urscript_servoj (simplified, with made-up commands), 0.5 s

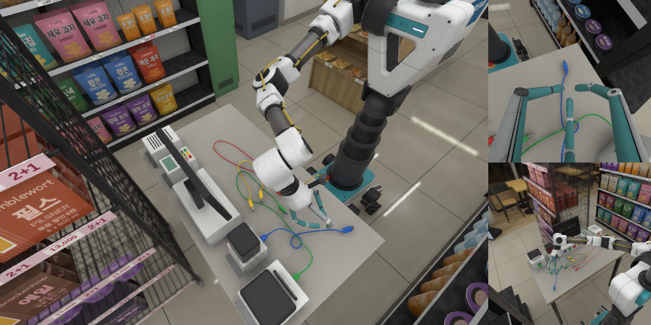R joints 64 5 -67 80 89 -87 33, 501 209 84, -37 44 -82, 81 59 -5, 25, tips 0 -19 199, 16 9 200, -16 10 199. Torso joints 339. Base. Camera 831 341 801, -30 -52 -80, -82 56 -6
servoj([1.1239, 0.0918, -1.1692, 1.3998, 1.5579, -1.5118, 0.5738])
rq_move(218)
set_thumb([0.000, -0.019, 0.199])
set_index([0.016, 0.009, 0.200])
set_middle([-0.016, 0.010, 0.199])
set_torso([0.339])
set_base([0.000, 0.000, 0.0000])

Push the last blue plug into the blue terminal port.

servoj([1.2230, -0.2389, -1.2429, 0.9159, 1.6174, -1.7358, -0.1049])
set_middle([-0.015, 0.010, 0.199])
set_base([0.000, 0.000, -0.0001])
